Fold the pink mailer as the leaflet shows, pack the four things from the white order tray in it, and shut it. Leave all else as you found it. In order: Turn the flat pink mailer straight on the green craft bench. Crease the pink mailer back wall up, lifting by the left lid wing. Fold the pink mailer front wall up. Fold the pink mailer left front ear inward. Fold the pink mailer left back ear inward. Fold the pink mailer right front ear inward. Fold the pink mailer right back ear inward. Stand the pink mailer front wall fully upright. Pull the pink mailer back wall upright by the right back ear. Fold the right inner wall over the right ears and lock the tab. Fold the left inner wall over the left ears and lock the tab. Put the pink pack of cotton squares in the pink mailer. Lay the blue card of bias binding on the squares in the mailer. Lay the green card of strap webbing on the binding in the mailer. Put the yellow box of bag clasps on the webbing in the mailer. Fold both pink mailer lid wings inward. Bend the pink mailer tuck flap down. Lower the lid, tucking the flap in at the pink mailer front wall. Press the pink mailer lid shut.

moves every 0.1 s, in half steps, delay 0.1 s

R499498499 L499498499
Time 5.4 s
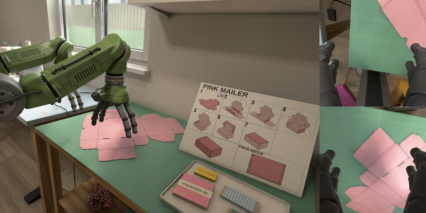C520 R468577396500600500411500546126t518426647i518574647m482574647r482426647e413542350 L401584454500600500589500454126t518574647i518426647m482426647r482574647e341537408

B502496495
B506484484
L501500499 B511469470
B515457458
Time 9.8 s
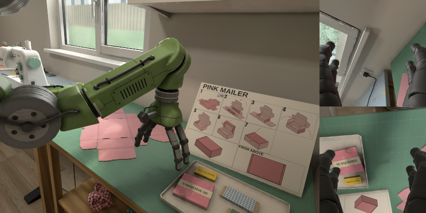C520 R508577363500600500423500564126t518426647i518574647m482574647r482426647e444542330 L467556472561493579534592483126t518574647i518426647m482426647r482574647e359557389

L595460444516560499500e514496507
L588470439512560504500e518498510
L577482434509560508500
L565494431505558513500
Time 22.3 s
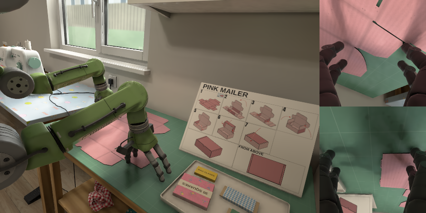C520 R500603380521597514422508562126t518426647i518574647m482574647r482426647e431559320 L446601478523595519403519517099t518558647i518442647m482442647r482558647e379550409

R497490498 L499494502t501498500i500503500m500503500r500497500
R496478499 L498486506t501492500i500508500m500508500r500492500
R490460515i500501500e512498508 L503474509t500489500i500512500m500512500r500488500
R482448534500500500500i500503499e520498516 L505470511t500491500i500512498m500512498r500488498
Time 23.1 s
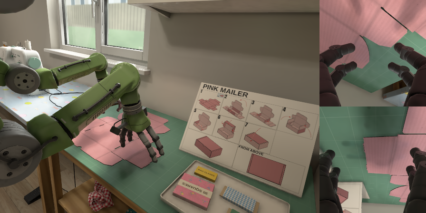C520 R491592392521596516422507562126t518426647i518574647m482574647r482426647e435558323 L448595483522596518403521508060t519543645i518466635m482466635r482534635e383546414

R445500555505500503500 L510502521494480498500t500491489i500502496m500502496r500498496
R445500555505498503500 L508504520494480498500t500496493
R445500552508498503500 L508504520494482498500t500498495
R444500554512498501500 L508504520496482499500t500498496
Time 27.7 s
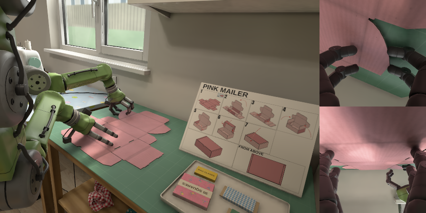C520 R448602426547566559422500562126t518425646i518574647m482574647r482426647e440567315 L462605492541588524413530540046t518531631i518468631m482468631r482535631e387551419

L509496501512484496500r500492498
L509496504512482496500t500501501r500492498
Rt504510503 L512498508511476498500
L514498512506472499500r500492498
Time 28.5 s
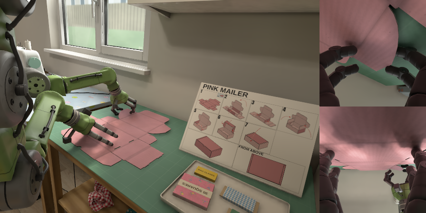C520 R448602426547565559422500562126t518426646i518575646m482574647r482426647e440567315 L465604497531588537405528513049t518533633i518468631m482468631r482530630e392549421

L505496518465496498500t500499500r500497499
L503492509465508498500t500498500r500499500
L502492501471520500500r500501501
Rt505511504i500501500 L502490497477530499500r500502501
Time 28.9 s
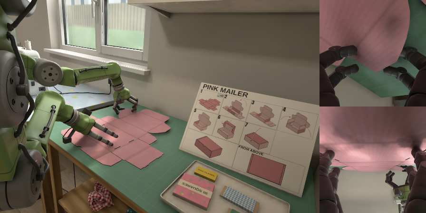C520 R448602426547566559422500562126t518426646i518575646m482574647r482426647e440567315 L466604499532594515405531506049t518534634i518468631m482468631r482527629e397540433

L503490492484536499500r500502501
L502490489494538498500r500502501
Ri500501499 L500492486499538497500
L499492484502538497500t499499499r500502501
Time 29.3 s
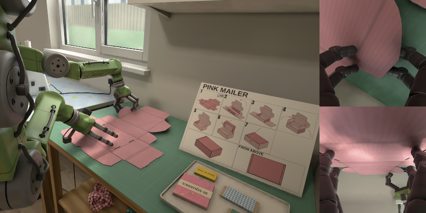C520 R448602426547566559422500562126t519426647i518575646m482574647r482426647e440567315 L467602497535594498411534531048t518533634i518468631m482468631r482530630e398536438

Ri500500499 L497490486506536495500
Rt504512503 L497490486509536494500t500499499
Re501500491 L496490485509536494500r500501500e491518492
Ri500500501 L497488486508534491500t500499499
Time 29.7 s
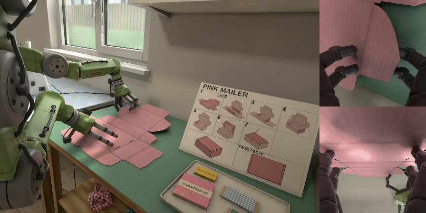C520 R448602426547566559422500562126t519425646i518575645m482574647r482426647e440567316 L466601494537593494422535553048t518532633i518468631m482468631r482531631e397538436

Ri500499501 L497492491505522493500t500499499
hold
Ri500499501 Lt501499499
L500500500
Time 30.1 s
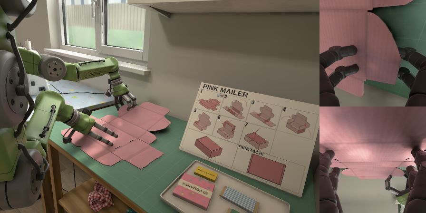C520 R448602426547566559422500562126t519425646i518575646m482574647r482426647e440567315 L466599492539592491431535564048t518532633i518468631m482468631r482532631e396540436

Rt503512504i500498501 L499498497502502501500
L490484486507514500500
Ri500498501 L483470476511526498500
L483464476509534497500
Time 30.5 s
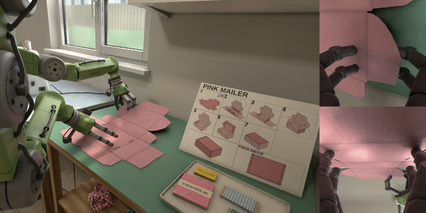C520 R448602426547566559421500562126t519425646i518575646m482574647r482426647e440567315 L465596490539592492438533572049t519533633i518468631m482468631r482532631e394541433

L488462482507538497500
L489460485505538496500
Ri500497501 L489458485505538496500
L485460483508538496500
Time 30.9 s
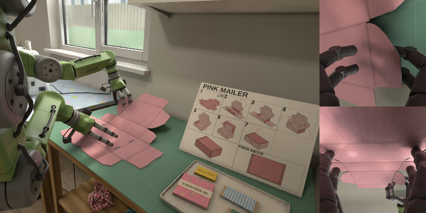C520 R448602426547566559421500562126t518426646i518575646m482574647r482426647e440567315 L462589486539591487458530586049t519533633i518468631m482468631r482532631e392540433

L483462479509538494500t499499500
L480466476512536494500
L479468474513534492500t499498500
L476470471513534492500r500498499
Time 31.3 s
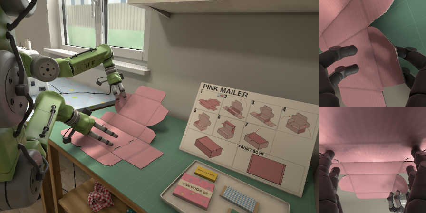C520 R448602426547566559421500562126t518425646i518575646m482574647r482426647e440567315 L458582482540590484484524596049t518533633i518468631m482468631r482534631e389541430

L474472470516534491500t500498499
L472476466517534493500r500497499
Ri500497502 L467478463517534493500
Ri500496502 L464480461517534492500
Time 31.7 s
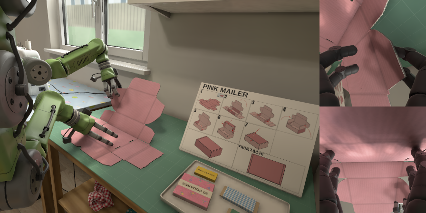C520 R448602426547566559421500562126t518425646i518575646m482574647r482426647e440567315 L452575474542590485513510599048t518532633i518468631m482468631r482533631e384543423

L461482458518534495500t501499500
Ri500496501 L456486451519532496500r500497500
L451492444522530496500
Rt504512504 L447498439520526499500
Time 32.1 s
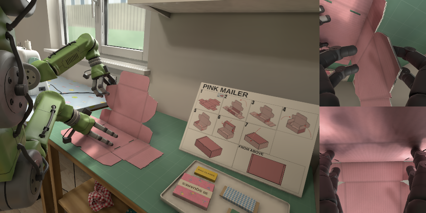C520 R448602426546566559421500562126t518425646i518575647m482574647r482426647e440567315 L444572466542590489533496594048t519532633i518468631m482468631r482532631e376548412

L445504438518520502500r500497499
L447514436517514507500
L448522438514510512500r500498499
L452530440510506514500t500500499
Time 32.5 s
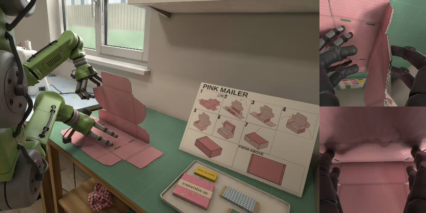C520 R448602426547566559421500562126t518425647i518575646m482574647r482426647e440567315 L432573452540592497545483588047t519532633i518468631m482468631r482531630e367552397

Ri500495502 L454536444507506515500
L458538452505504513500t500501500r500499500
L466536462504504512500
L480524479t499500500r500500501
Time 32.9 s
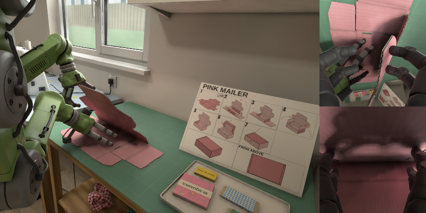C520 R448602426547566559421500562126t518425647i518575646m482574647r482426647e440567315 L421581440530595502550482585049t519533633i518468631m482468631r482531630e358555386

hold
hold
L502502501t500499500
L502502501499500502500
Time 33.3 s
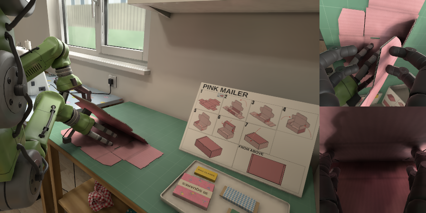C520 R448602426547566559421500562126t518425647i518575646m482574647r482426647e440567315 L420582439529596502551483584049t518533632i518468631m482468631r482531631e358555385

Lr500501500
Rt501509501i500492501m500495500r500505500 L515488517498500496500
Rt500513500i500488500m500489500r500511500 L540468544495498487500
Ri500486501m500489500r500511500 L559456570490496483500e553486571
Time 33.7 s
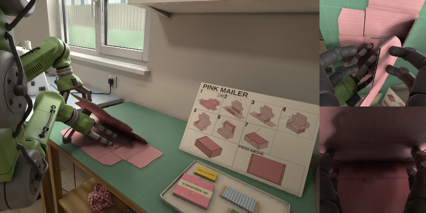C520 R448602426546566560422499562126t517425645i518574645m482568647r482432647e440567315 L424579443533595500550483585048t518532632i518468631m482468631r482532631e361554390

Rt501515502i500484502m500489500r500511500 L565460579486494485500t501500501e562482586
Rt502514502i500481503m500489500r500511500 L568470581482488488500
Rt502515502i500481503m500489499r500511499 L569484577478482492500
R506510495492498502500i500480503m500491499r500509499 L557494576478476497500t500499499
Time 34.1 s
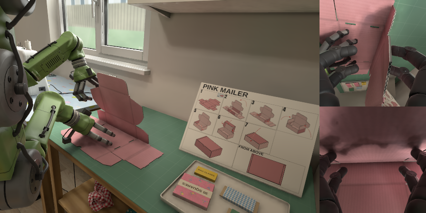C520 R448602427546566560421499562125t516431644i518572643m482555647r482445647e440566315 L437573458540591492543489590048t519533633i518468631m482468631r482532631e374549409

R514488497487498505500t502514502i500480503m500496500r500504500 L538500579478474500500
R522476503483500510500t502512501i500480503m500498500r500502500 L500502580484478501500t500500498
R526476508480500515500t501508500i500491501 L455502576493488500500
R525486510476500517500t500507500i500494500m500499500r500501500 L429506543499494504500
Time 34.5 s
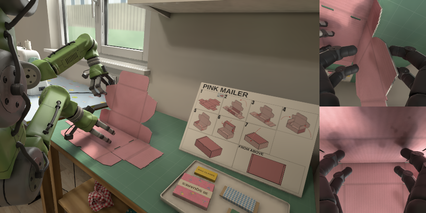C520 R451600427541574553421500561089t518447646i518552646m482549646r482451646e438566320 L442573474541590484529503596048t519532632i518468631m482468631r482532631e379543422

R523492509476500517500t500505501i500485500m500485500r500515500 L425514489504500512500
R525492510476502517500t500498500i500498500m500499500r500501500 L433524442508504520500
R529494508476502517500t500499500i500501500m500501500r500499500 L444530415509506523500
R528496509478500519500t500501500i500505500m500507500r500493500 L457532404509506526500
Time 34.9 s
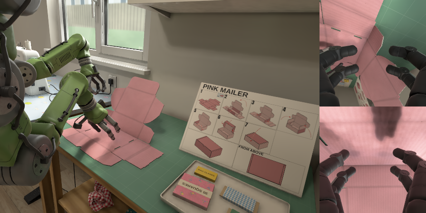C520 R457598429529588537421501562080t518450646i518545646m482544647r482456647e437564332 L425578468531594488530503595048t519532631i518468631m482468631r482532631e373546412

R528498509476500520500 L464532400509510526500
R528496512475502519500e509492540 L478534398510514521500e461494415
R528494512476502517500e509494536 L498538397511520515500e457498422
R525494513475500519500 L512540394516524511500
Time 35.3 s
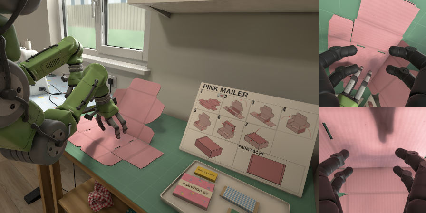C520 R462598431518595524421500562079t518452647i518547646m482548647r482452647e440561345 L420584450517598493536501593048t519532631i518468631m482468631r482532631e365547394

R528496512472500520500 L519540394516526509500
R528496512475502519500 L521540395516526509500
R526498511476502517500 L521540395515526510500
R522504510476500517500 L516540406514528505500
